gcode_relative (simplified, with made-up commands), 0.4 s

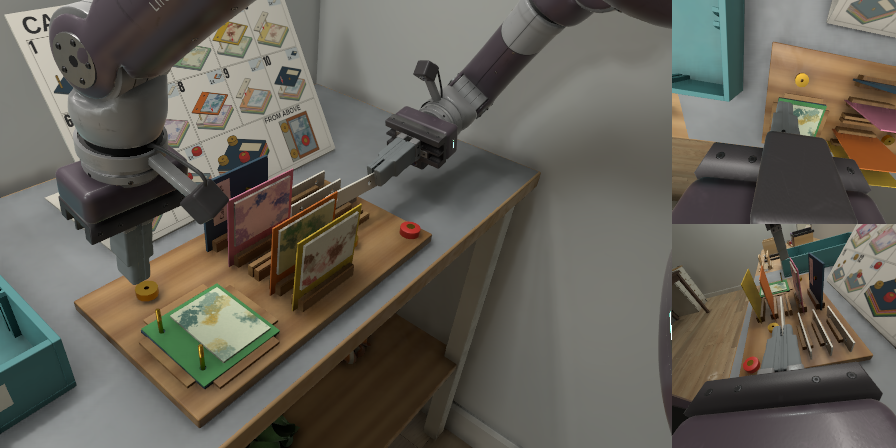R 498 -146 78, 22 94 -26, 97 -23 -2, 2. L 601 196 99, 14 -2 -99, -20 -98 -1, 0. Base. Camera 252 455 450, 37 -72 -59, -87 -50 7

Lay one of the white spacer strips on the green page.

T1 G91 G1 X-7.2 Y22.8 Z53.2 A8.7 B15.4 C-17.3 S0.5
